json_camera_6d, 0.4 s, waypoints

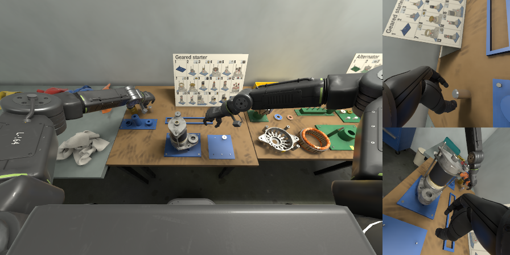R 95 -12 609, 1 55 84, -96 -22 15, 21, tips 12 16 104, 13 63 105, 5 36 62, -8 34 55, -17 33 50. L -252 -138 765, -29 32 90, -62 66 -43, 21, tips 13 -16 104, 13 -63 106, 5 -37 63, -8 -34 56, -18 -33 50. Base. Head 0 56. Camera 627, 0 -56 -83
{"right": {"position": [0.095, -0.012, 0.609], "rotation": [-0.265, 0.807, -0.528, -0.964, -0.217, 0.153], "gripper": 0.021, "thumb": [0.012, 0.016, 0.104], "index": [0.013, 0.063, 0.105], "middle": [0.005, 0.036, 0.062], "ring": [-0.008, 0.034, 0.055], "little": [-0.017, 0.033, 0.050]}, "left": {"position": [-0.252, -0.138, 0.765], "rotation": [0.730, 0.683, -0.006, -0.618, 0.656, -0.434], "gripper": 0.021, "thumb": [0.013, -0.016, 0.104], "index": [0.013, -0.063, 0.106], "middle": [0.005, -0.037, 0.063], "ring": [-0.008, -0.034, 0.056], "little": [-0.018, -0.033, 0.050]}, "base": [0.000, 0.000, 0.000], "head": [0.000, 0.978]}

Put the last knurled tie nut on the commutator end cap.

{"right": {"position": [0.147, 0.013, 0.641], "rotation": [0.272, 0.801, -0.533, -0.962, 0.226, -0.151], "gripper": 0.021, "thumb": [0.013, 0.015, 0.104], "index": [0.012, 0.063, 0.105], "middle": [0.005, 0.036, 0.062], "ring": [-0.008, 0.034, 0.055], "little": [-0.017, 0.033, 0.050]}, "left": {"position": [-0.251, -0.138, 0.765], "rotation": [0.730, 0.683, -0.006, -0.617, 0.656, -0.434], "gripper": 0.021, "thumb": [0.012, -0.016, 0.104], "index": [0.013, -0.063, 0.106], "middle": [0.005, -0.037, 0.063], "ring": [-0.008, -0.034, 0.056], "little": [-0.018, -0.033, 0.050]}, "base": [0.000, 0.000, 0.000], "head": [0.001, 0.976]}
